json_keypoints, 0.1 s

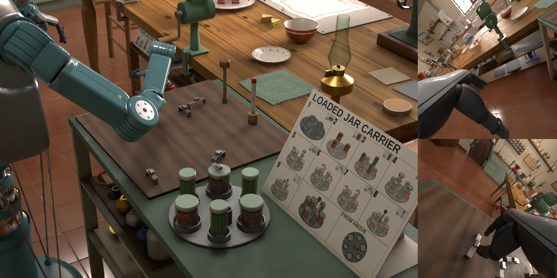R 498 -133 78, -1 0 -100, 46 89 -1, 15, tips 15 26 124, 15 69 125, 6 43 74. L 435 333 137, 0 0 -100, -97 -23 0, 96, tips 15 12 123, 21 -106 124, 4 -106 125. Base. Camera -605 -1576 1036, 58 63 -52, 73 -68 -1
{"right": {"points": [499.6, -132.7, 198.0, 490.4, -148.4, 78.1, 506.6, -117.3, 78.0], "thumb": [14.6, 26.1, 124.1], "index": [14.8, 69.0, 125.5], "middle": [6.5, 43.3, 74.4]}, "left": {"points": [435.2, 333.5, 257.0, 378.9, 320.1, 137.0, 491.8, 346.7, 137.1], "thumb": [15.2, 12.0, 123.1], "index": [21.2, -105.7, 124.2], "middle": [4.1, -106.2, 125.3]}, "base": [0.0, 0.0, 0.000]}

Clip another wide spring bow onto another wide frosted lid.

{"right": {"points": [498.8, -130.1, 195.9, 490.8, -145.8, 75.9, 507.1, -114.7, 75.8], "thumb": [14.7, 25.9, 124.2], "index": [14.5, 67.8, 125.4], "middle": [6.4, 43.2, 73.8]}, "left": {"points": [435.1, 333.4, 257.0, 378.8, 319.9, 137.0, 491.7, 346.5, 137.1]}}
